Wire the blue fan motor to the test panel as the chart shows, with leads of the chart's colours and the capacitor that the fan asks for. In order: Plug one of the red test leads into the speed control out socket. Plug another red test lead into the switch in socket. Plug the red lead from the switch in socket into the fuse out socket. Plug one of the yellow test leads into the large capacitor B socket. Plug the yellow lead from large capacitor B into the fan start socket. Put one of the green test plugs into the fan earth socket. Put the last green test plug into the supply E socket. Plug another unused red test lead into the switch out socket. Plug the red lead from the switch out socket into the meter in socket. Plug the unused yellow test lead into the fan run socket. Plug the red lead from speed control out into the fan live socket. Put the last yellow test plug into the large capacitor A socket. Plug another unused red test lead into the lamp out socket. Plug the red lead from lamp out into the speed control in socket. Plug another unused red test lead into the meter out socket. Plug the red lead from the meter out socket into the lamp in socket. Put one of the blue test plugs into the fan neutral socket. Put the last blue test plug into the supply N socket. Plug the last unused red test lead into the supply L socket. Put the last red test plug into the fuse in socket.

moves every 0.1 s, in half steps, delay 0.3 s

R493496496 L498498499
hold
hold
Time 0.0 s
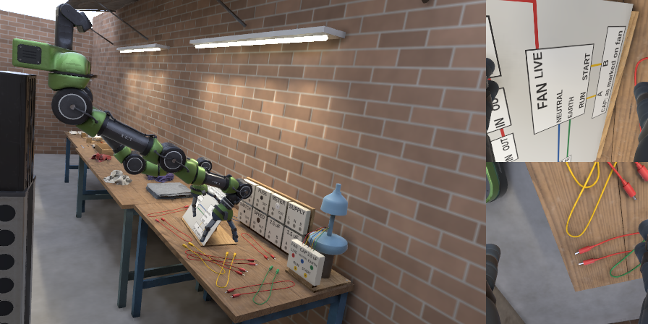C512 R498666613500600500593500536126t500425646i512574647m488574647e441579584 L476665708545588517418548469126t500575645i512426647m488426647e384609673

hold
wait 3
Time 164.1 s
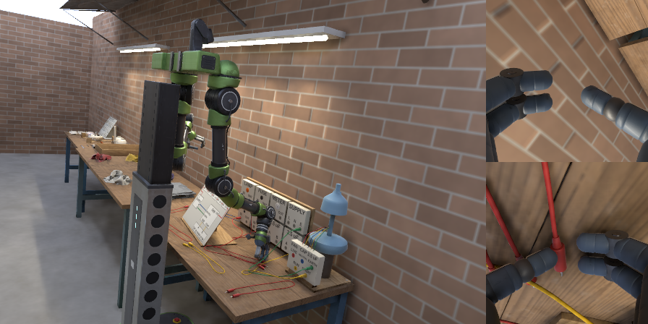C512 R553712668516598492543501590016t500483629i512517631m488516631e490615646 L447608832564566539424555534024t500521630i512480631m488480631e424616738

R500500500
R498494499t500498503
R497494493502502501500t500498503
R494498487503504499500t500498502
R494506487
R494512491t500500499
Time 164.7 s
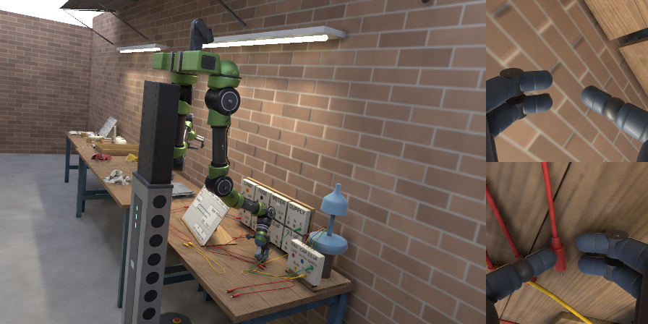C512 R553712668516598492543500590017t500482630i512517631m488516631e489616646 L447608832564566539423555534024t500521630i512480631m488480631e424616738

R496512495t500501499
Rt500501499
hold
Rt500501500
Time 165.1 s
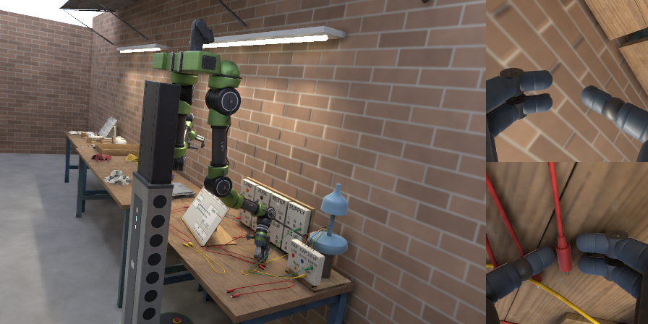C512 R552712666516599493545499590018t500481630i512517631m488516631e488616645 L447608832564566539423555534024t500521630i512480631m488480631e424616738

hold
R498504499500500500500
Rt500505500i500495500m500495499
Rm500495500
Rm500495500
Rt500504501i500496501m500495500
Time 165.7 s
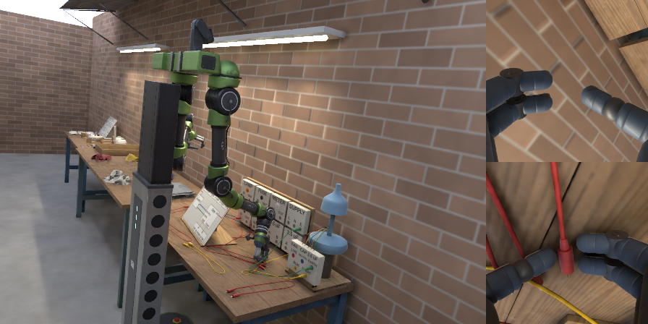C512 R552713666515599493545500589017t500483629i512517630m488516631e488616645 L447608832564566539423555534024t500521630i512480631m488480631e424616738

Rt500499501i500496501m500500499
Ri500499501m500501500
Rt500508495i500495497m500493496
Rt500517488i500489493m500485492
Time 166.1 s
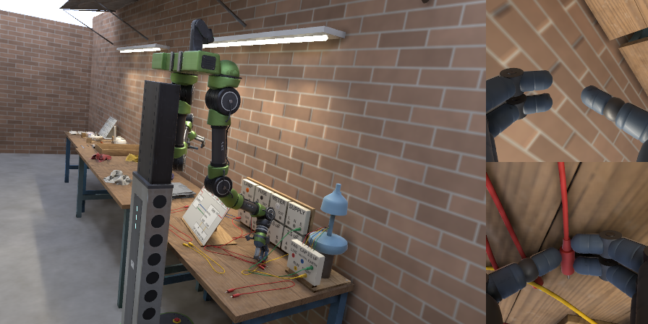C512 R552713666515599493545500589007t500487629i512511630m488512631e488616645 L447608832564566539423555534024t500521630i512480631m488480631e424616738

Rt500522481i500484489m500481488
Rt500520484
Rt500517487
Rm500481488
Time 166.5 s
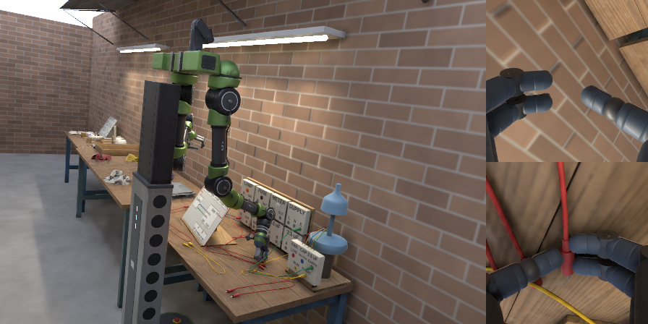C512 R552713667515599493545500590002t500491626i512510629m488511630e488616645 L447608832564566539423555534024t500521630i512480631m488480631e424616738

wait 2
R498498499
R498494499
R500484500t500516489i500485491m500482489
R500474500t500513492i500487493m500485491
R500460504505498491500t500512493i500489494m500486492
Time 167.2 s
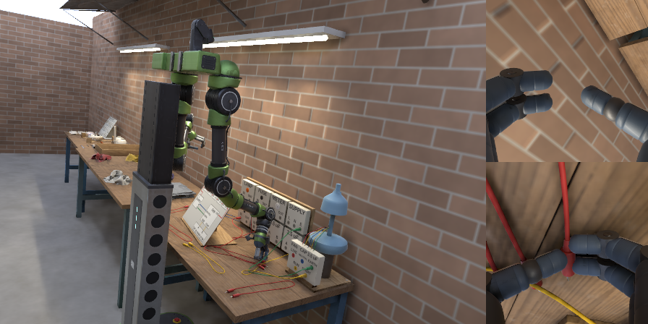C512 R552713667515599493545500589002t500491625i512510629m488511630e488616645 L447608832564566539423555534024t500521630i512480631m488480631e424616738

R496444510510496483500
R499420525517492475500i500488493
R502400543523486470500
R505384564526480469500t500514490i500486492m500485490
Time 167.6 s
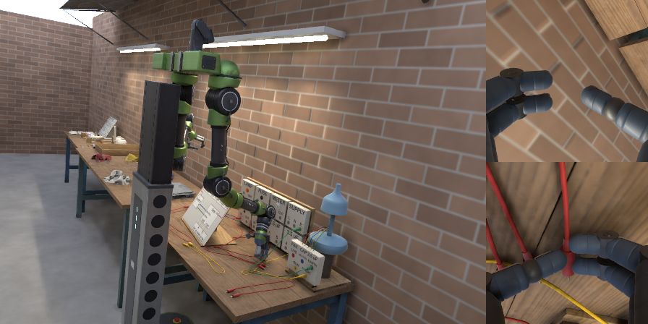C512 R553708667517598494544498590002t500491626i512510630m488511631e484616642 L447608832564566539423555534024t500521630i512480631m488480631e424616738

R507376580527476467500t500516488i500485490m500483489
R507374591528474470500t500518486i500483489m500481487
R506376597527472472500
R501380602527470475500
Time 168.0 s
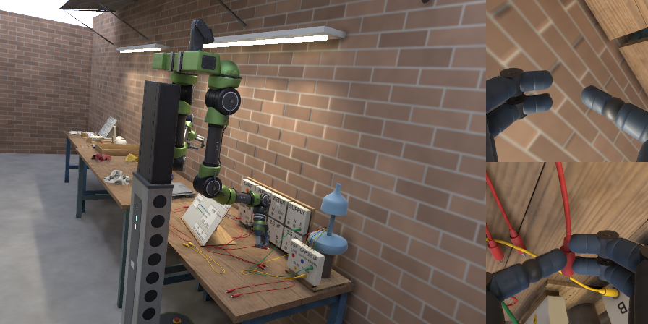C512 R553692675533594508535480591002t500491626i512510630m488510631e474615635 L447608832564566539423555534024t500521630i512480631m488480631e424616738

R496384606527470475500
R486390611527468479500
R478396616526466481500
R469408622525462482500
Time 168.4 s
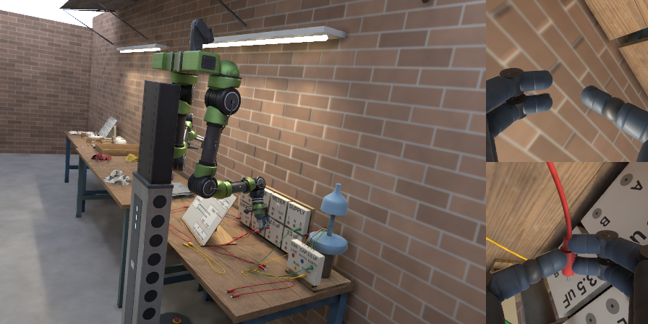C512 R555672692545585528516462591001t500491626i512509630m488511631e472615631 L447608832564566539423555534024t500521630i512480631m488480631e424616738

R459422627523458486500
R447444632519454488500
R436464634514450492500
R425498633507448497500
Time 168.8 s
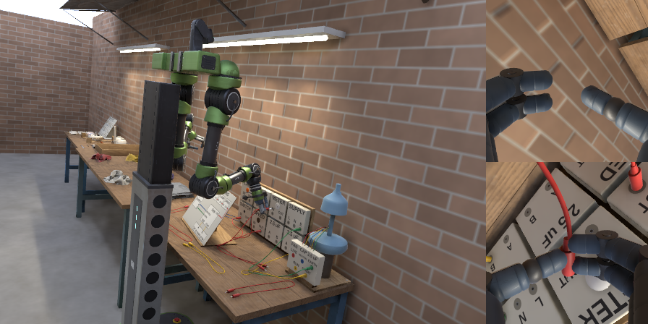C512 R551655712546575548493449586001t500491626i512509630m488511631e475615631 L447608832564566539423555534024t500521630i512480631m488480631e424616738

R421526628502448501500
R422558619495452504500
R425582607490454505500
R434606591483460508500
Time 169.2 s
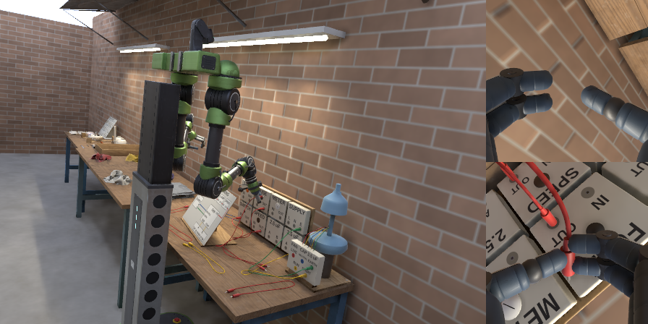C512 R541650735533569564468444577001t500491626i512509630m488511631e480616637 L447608832564566539423555534024t500521630i512480631m488480631e424616738

R441620577478464510500
R452628559474470512500
R460626546471474513500
R468620532470480514500
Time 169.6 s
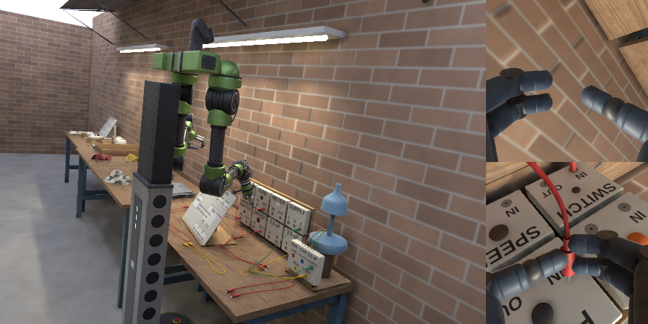C512 R528664753514574566452448570001t500491626i512509630m488511631e485616648 L447608832564566539423555534024t500521630i512480631m488480631e424616738

R476612520468484513500
R483600508468488513500
R490588501469492512500
R496568495473496509500
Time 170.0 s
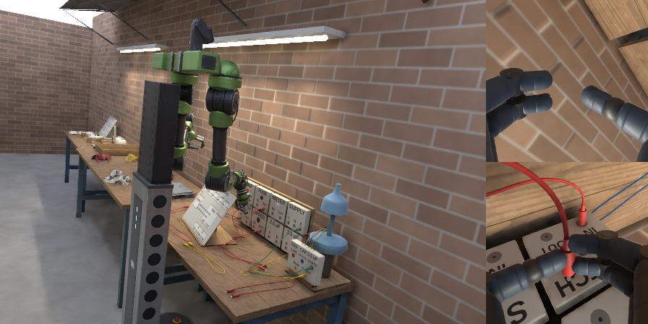C512 R522683760502583555445454570001t500491626i512509630m488511631e488614660 L447608833564566539423555534024t500521630i512480631m488480631e424616738

R499548490477498507500
R502526489
Rt500517487i500485490m500482488
Rt500514491i500487492m500485491
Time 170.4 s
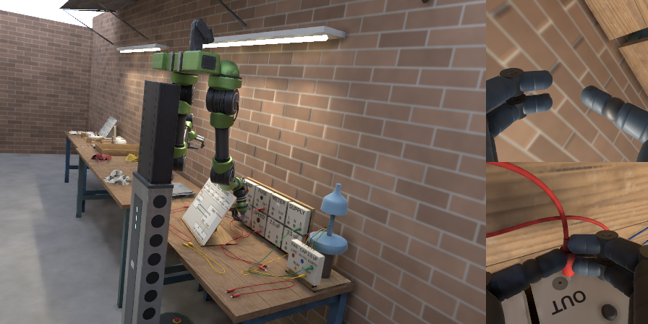C512 R520700761492592539444464575001t500491626i512509630m488511631e492608677 L447608833564566539423555534024t500521630i512480631m488480631e424616738

R499498497t500512492i500489493m500486491
hold
Rm500486492
R503500502
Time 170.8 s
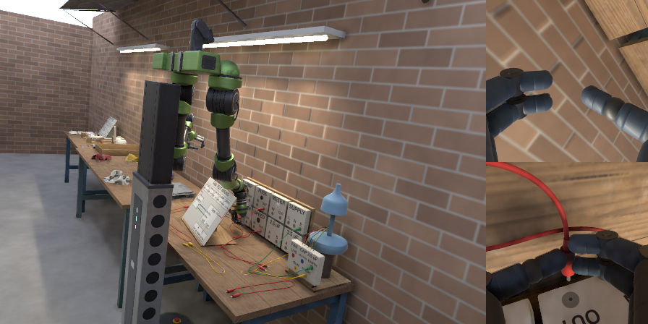C512 R520702760491594534444467576002t500491626i512509630m488510631e493607679 L447608832564566539423555534024t500521630i512480631m488480631e424616738

R514498508
R522498514501502498500
R528496515502502497500
R527496514
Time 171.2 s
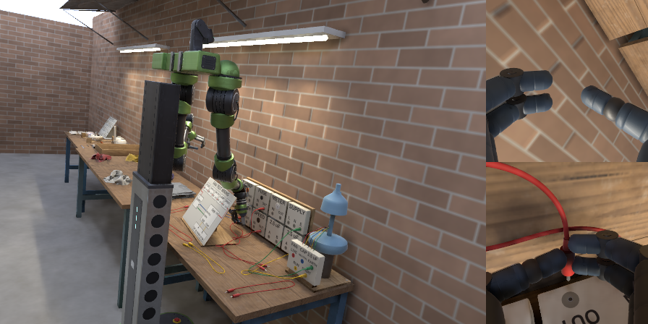C512 R521702761491594534444467576002t500491626i512510630m488510631e494607680 L447608833564566539423555534024t500521630i512480631m488480631e424616738

R521496511
R515498507
R512498507
R511500505
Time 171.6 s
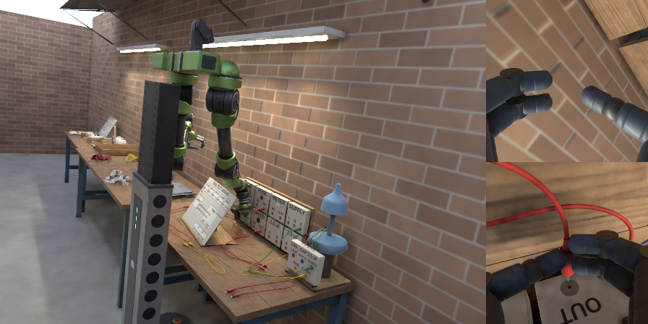C512 R525702763493593535445467576002t500491626i512510630m488510631e496605684 L447608833564566539423555534024t500521630i512480631m488480631e424616738

R513498506
R515498507
R519498512t500513492i500488493m500485491
R521498511t500515489i500486491m500483489
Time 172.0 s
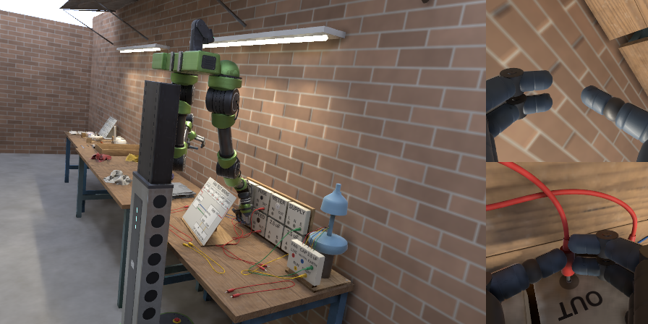C512 R527702765492593535445467576002t500491626i512509630m488511631e497603686 L447608832564566539423555534024t500521630i512480631m488480631e424616738

R521498511t500517487i500484490m500482488
R521496511t500518486i500483489m500481487
R519496512503502499500
hold
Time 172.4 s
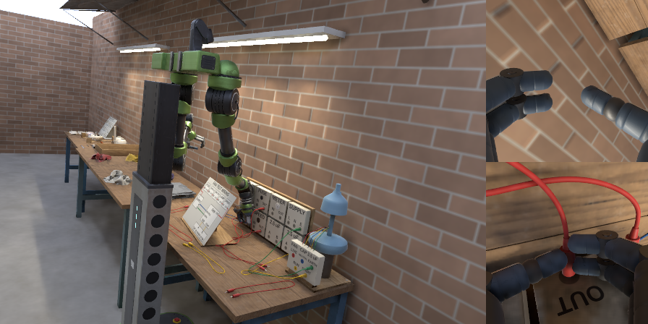C512 R529702766492594535444467576001t500492625i512509630m488511631e499601689 L447608832564566539424555534024t500521630i512480631m488480631e424616738

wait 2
R515498507503498499500t500515489i500486491m500483489
R516500508504498498500t500512493i500489494m500486492
Rt500510495i500490495m500487493
Rt500509496i500491496m500489494
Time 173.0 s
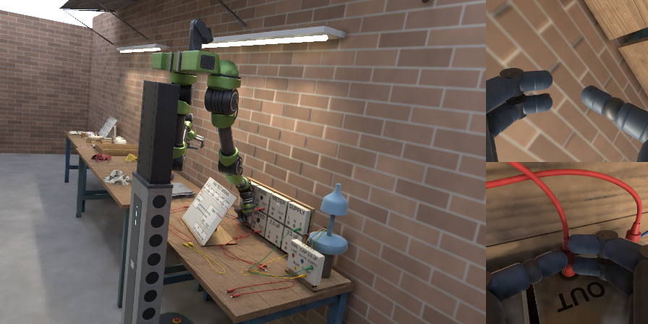C512 R529702766493593535445467576001t500492625i512509630m488511631e499600690 L446608832564566539424555534024t500521630i512480631m488480631e424616738

R517500510502504501500t500508496i500492496
R517500510501506503500t500507497m500490495
Ri500493497
R517498510502502501500t500506498m500490495
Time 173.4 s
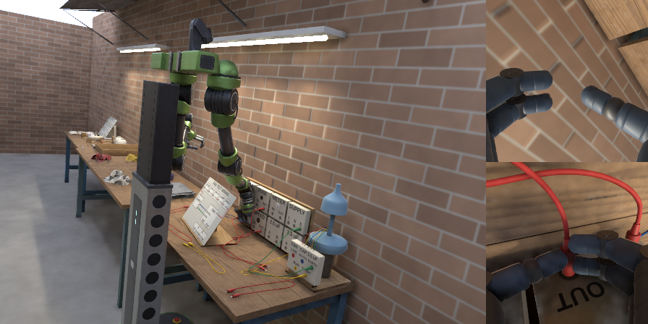C512 R530702766493593536443467575002t500492626i512510630m488511631e499601690 L446608832565566539424555534024t500521630i512480631m488480631e424616738

hold
Ri500494497
Rm500491495
hold
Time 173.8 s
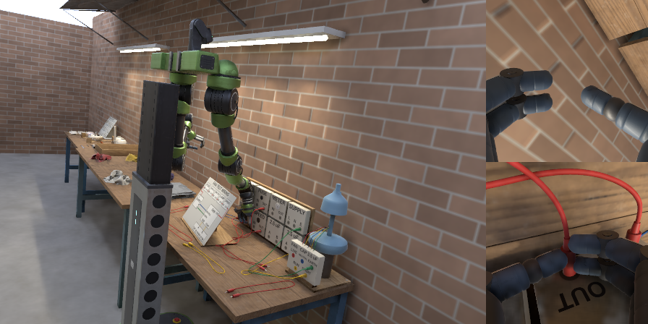C512 R530702766493593536445467576002t500491626i512510630m488512631e500600690 L446608832565566539424555534024t500521630i512480631m488480631e424616738

hold
R509500505t500504498i500495497m500492496
R500500500t500497501i500501499m500498498
R498500499t500490503i500507501m500506500
R499500497t500488503i500509501m500508500
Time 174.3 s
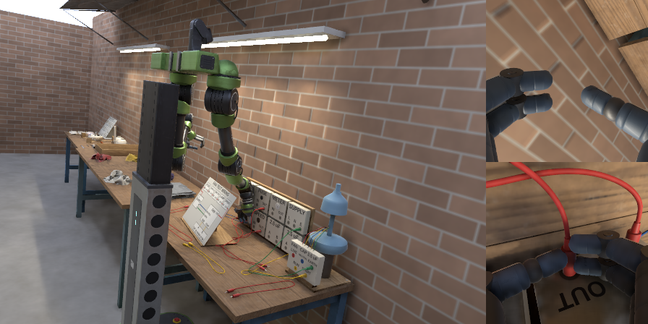C512 R530702766493593536445466576002t500492626i512510629m488512631e499600690 L446608832565566539424555534024t500521630i512480631m488480631e424616738

Rt500489503i500509502m500508500
Rt500495501m500505500
R491494492i500502500m500502500
R485490486
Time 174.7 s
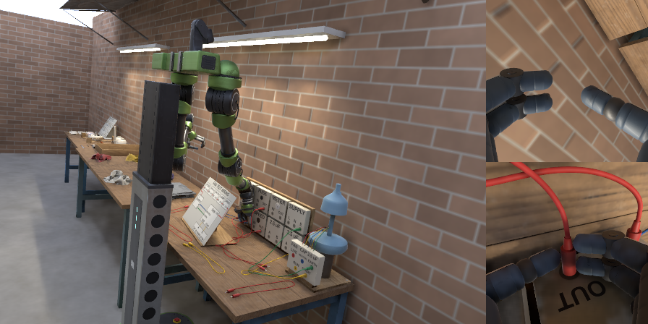C512 R530702767493593536445466576018t500482629i512517630m488517631e499601689 L447608833564566539423555534024t500521630i512480631m488480631e425616738

R482484480
R481480477
R485482482
hold
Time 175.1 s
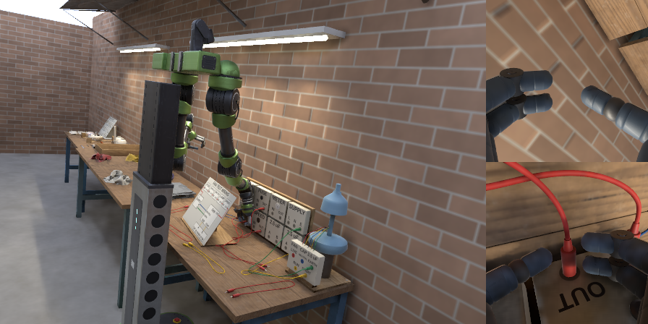C512 R529701766493593536445466576025t500479629i512520631m488521631e497604685 L447608832564566539424555534024t500521630i512480631m488480631e424616738

hold
hold
hold
R493490500507498497500
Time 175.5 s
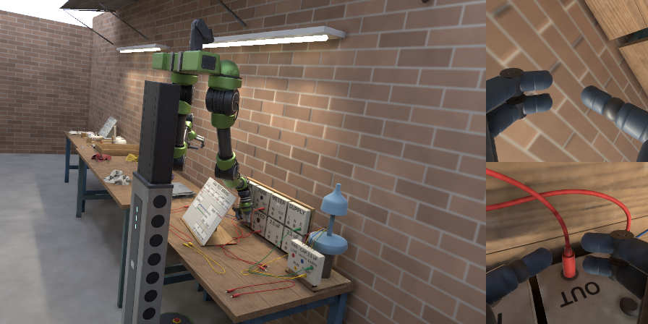C512 R526699763493593536445466576025t500479629i512520630m488521631e495606681 L447608832564566539423555534024t500521630i512480631m488480631e424616738

R486476503512496496500
R482456503521496492500
R482438498527496491500
R487422490531498488500
R495408481531502488500
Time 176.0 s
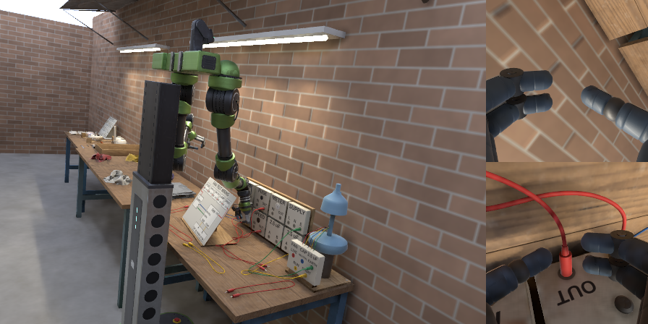C512 R525697764494592540444464574025t500479629i512520630m488521631e493608677 L447608833564566539423555534024t500521630i512480631m488480631e424616738

R507396469531506488500
R521388459529510487500
R532380447529514487500
R543374435527518486500
